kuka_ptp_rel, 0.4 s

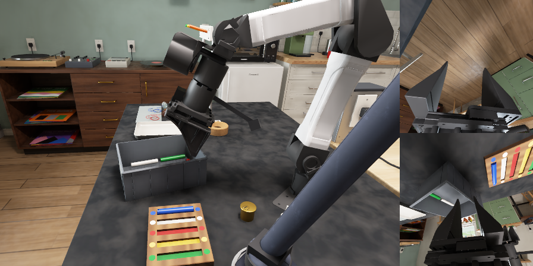R joints 45 -12 117 52 90 3, 251 -103 119, 28 29 -92, -68 74 2, 30. L joints 1 24 73 82 90 -2, 397 295 127, 1 -1 -100, 5 100 -1, 75. Camera -97 252 381, 63 -66 -41, -72 -70 3

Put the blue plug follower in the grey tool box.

R: PTP_REL {A1 13.21, A2 -0.19, A3 12.70, A4 -20.43, A5 4.13, A6 0.09}
